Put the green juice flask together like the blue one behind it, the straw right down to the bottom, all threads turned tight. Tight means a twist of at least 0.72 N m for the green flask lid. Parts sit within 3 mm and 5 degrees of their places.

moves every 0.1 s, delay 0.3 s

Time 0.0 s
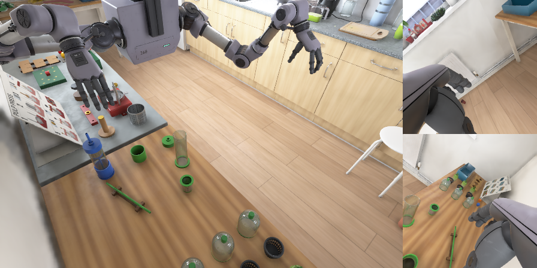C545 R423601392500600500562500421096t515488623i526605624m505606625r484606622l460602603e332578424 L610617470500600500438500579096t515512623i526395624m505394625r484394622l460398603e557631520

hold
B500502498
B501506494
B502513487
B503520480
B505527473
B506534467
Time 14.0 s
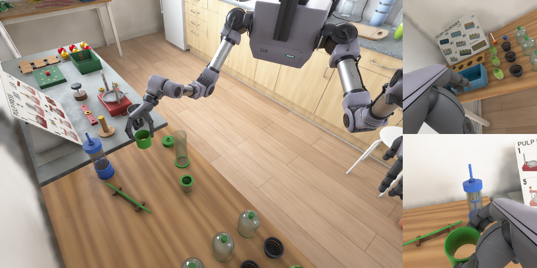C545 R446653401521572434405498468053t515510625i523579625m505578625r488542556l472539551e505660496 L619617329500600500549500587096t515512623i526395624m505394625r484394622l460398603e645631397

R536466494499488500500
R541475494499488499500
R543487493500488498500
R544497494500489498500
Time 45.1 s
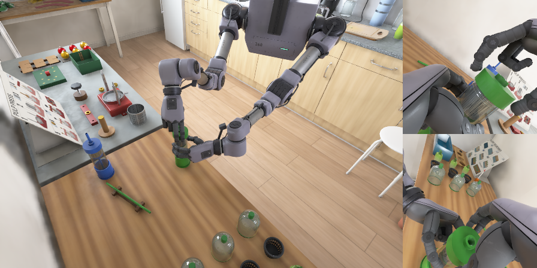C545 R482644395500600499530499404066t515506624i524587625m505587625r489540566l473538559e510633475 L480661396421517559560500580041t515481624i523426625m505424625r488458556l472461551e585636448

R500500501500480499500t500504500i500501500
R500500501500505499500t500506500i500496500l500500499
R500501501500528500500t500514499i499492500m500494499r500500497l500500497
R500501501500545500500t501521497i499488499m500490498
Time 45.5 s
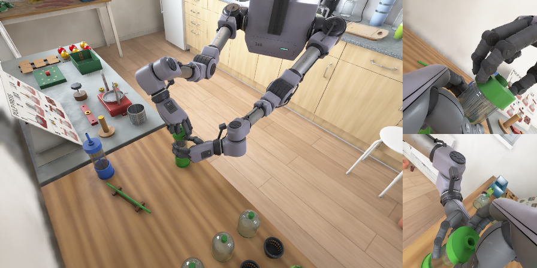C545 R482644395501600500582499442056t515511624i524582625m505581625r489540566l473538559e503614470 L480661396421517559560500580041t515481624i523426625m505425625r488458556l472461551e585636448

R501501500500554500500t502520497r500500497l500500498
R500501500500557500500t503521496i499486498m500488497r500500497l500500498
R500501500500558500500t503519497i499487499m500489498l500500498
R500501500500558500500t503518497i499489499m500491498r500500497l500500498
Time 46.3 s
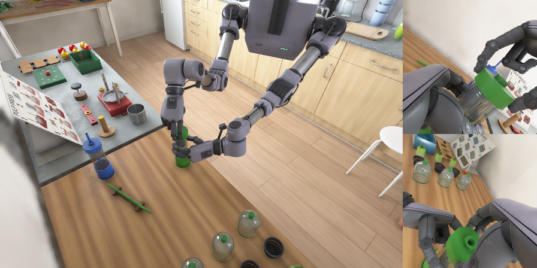C545 R482644395502600498472499404053t515513624i524581625m505580625r489540559l473538554e526640474 L480661396421517559560500580041t515481624i523426625m505424625r488458556l472461551e585636447

R500500500501557501500t501513499i499493499 L500500500500499499500
R500500500501558501500r500501499l500501499
R500500500500553502500t501507500i500497500m500498500
R500500500500540501500t501500500i500501500m500501500r500499501l500500501
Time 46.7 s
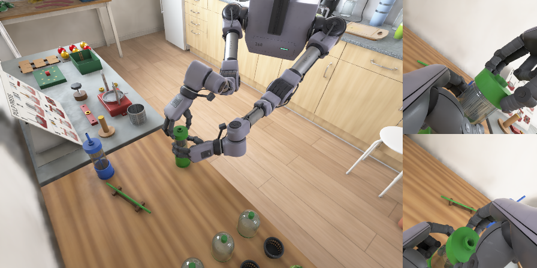C545 R482644395501600498411500455053t515512624i524580625m505579625r488542557l472539552e536634469 L480661397421517559560500580041t515481624i523426625m505424625r488458556l472461551e585636448

R499500500500526501500r500499501l500499501
R499500500500513500500t501500500i500501500m500501500
Ri500501500m500501500
Rt501500500i500502500m500502500
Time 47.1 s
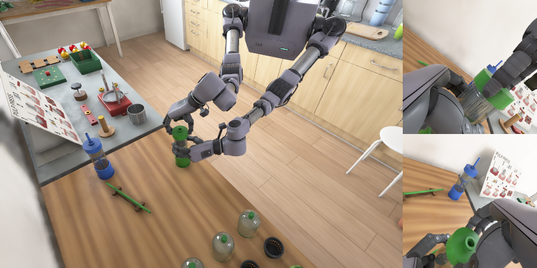C545 R482644396499600499402499519056t514510624i524581625m505580625r488542557l472540552e534621463 L480661397421518559560500580040t515481624i523426625m505424625r488458556l472461551e585637448

Rt502497500i500505500m500505500
R500500500500498500500t502496500i500505500m500506500r500499504l500499503
R500500500500489500500r500499505l500499505
R500500500500478500500t500499500r500499506l500499505
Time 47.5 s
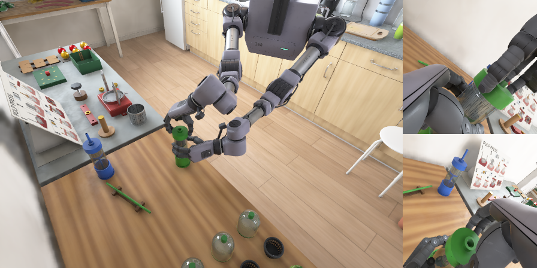C545 R482644396498600499403499526059t514508624i524583625m505582625r488541557l473539552e533620463 L480661397421518559560500580040t515481624i523426625m505424625r488458556l472461551e585637448

R500501500500463500500t499501500r500500505l500500504
R500501500500450500500
R500501500500444500500r500500502
R499500500500444500500
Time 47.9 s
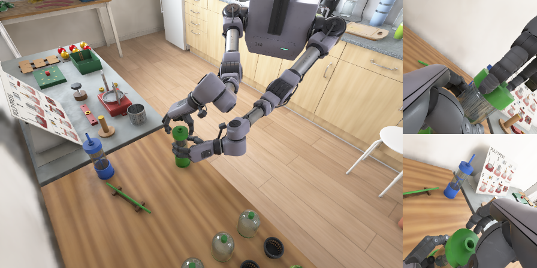C545 R481644395499600499400499505067t516505624i524587625m505587625r489540563l473538557e535628466 L480661397421518559560500580040t515481624i523426625m505424625r488458556l472461551e585637448

R499499500500442500500
R500500500500442500500
R500499500500441500500
R500500500500443500500
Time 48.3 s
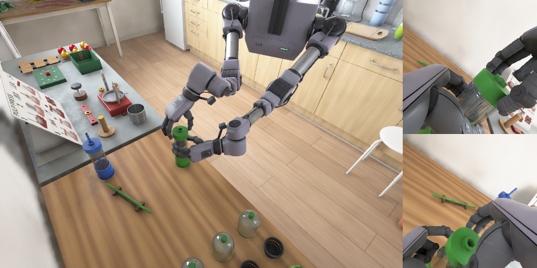C545 R481644395500600498425499434066t515506624i524587625m505587625r489540566l473538559e532639473 L480661397421518559560500580040t515481624i523426625m505425625r488458556l472461551e585637448

R500499500500443499500
R500500500501443499500t500502500i500498500m500499500
R499499500501443499500t500505500i499495500m500495500
R499499500500443499500t500505500i499495500
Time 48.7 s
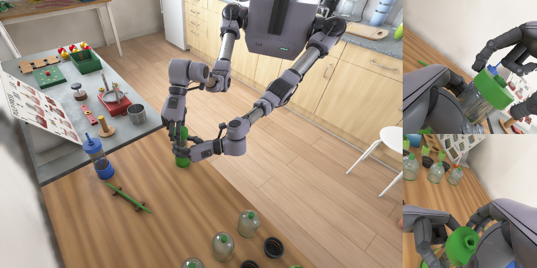C545 R482644395500600499498499400066t515506624i524587625m505587625r489540566l473538559e516638476 L480661397421518559560500580040t515481624i523426625m505425625r488458556l472461551e585637448

R500499500500453498500t500505500i499495500m500495500
R500500501500466498500t500501500i500499500m500500501
R500500501500491499500t500507500i500496500m500497500r500500499 L501500499
R500500501500515500500t501515499i499492500m500493499r500500497l500500498
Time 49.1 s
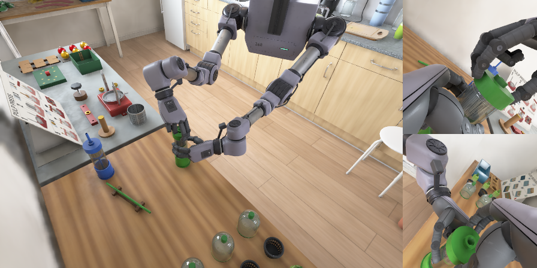C545 R482644395500600499570499429058t515510624i524583625m505583625r489540566l473538559e504620471 L480661397421518559560500580040t515481624i523426625m505425625r488458556l472461551e585637449

R501501501501536500500t501521497i499489499m500490497
R500501501501550500500t502519497i499488499r500500497l500500498
R500501500500556500500t503521496i499486498m500488497r500500497l500500498
R500500500500557501500t503520497m500488498l500500498
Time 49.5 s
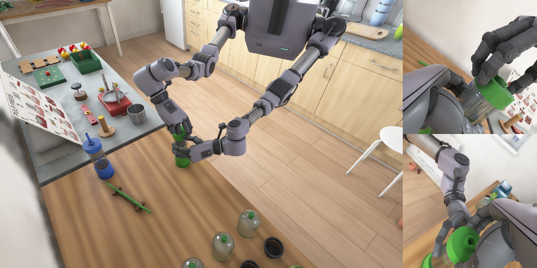C545 R482644395501600499572499431054t514514624i524583625m505582626r489540564l473538558e505624473 L480661396421518559560500580040t515481624i523427625m505425625r488458556l472461551e585637448

R500500500500558501500t502519497i499487499m500489498r500500497l500500498
R500500500500557501500t502518497i499489499m500491498l500500498
R499500501500558500500t502517498i499490500m500492499r500501497l500501498
R500500500500557501500t502515498i499491499m500493499l500501498
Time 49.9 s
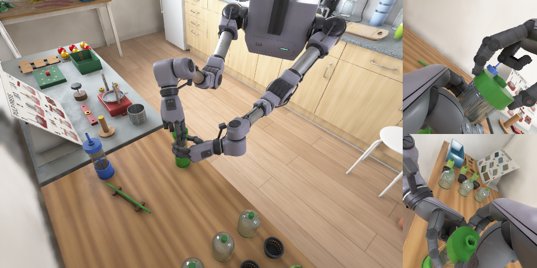C545 R482644395501600499503499400053t515513624i524581625m505581625r489540560l473538555e519639475 L480661397421518559560500580040t515481624i523426625m505425625r488458556l472461551e585636448

R500501500501558501500i499492499m500494499l500501498
R500501500501558501500t501514498r500501499l500501498
R500500500501557501500t501514499m500495499
R499500500501557501500t501511499i500495500m500496499
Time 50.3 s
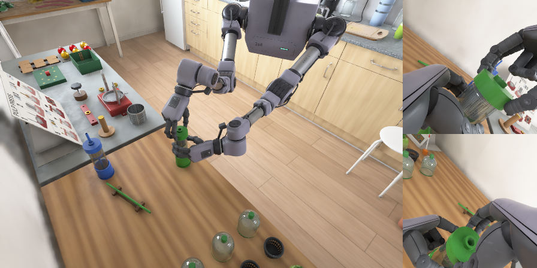C545 R481644395501600498429499429053t515512624i524581625m505580625r488541557l473539553e534638472 L480660397421518559560500580040t515481624i523426626m505425625r488458556l472461551e585636448

R499500500500548501500t501504500i500498500m500499500
R499500501500534501500t501500500i500501500m500501500r500499501l500500501
R499500501500510501500i500501500
R499500500500486500500t501501500i500502500m500502500
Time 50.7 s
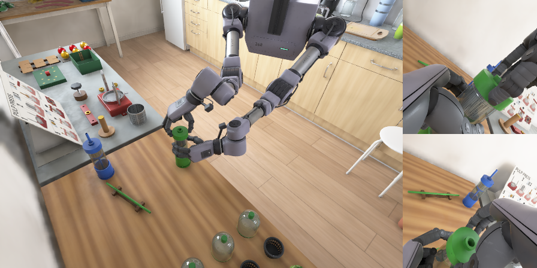C545 R482645395500600499400500501054t514511624i524581625m505580625r488542556l472540551e535625465 L480660396421518559560500580040t515481624i523426626m505425625r488458556l472461551e585636448

R500501500500464500500t501501500
R500501500500450500500t500499500i500503500m500503500
R499501501500444500500t499496500i500505500m500506500r500500502l500499502
R498500500500443500500m500505500r500499505l500499504
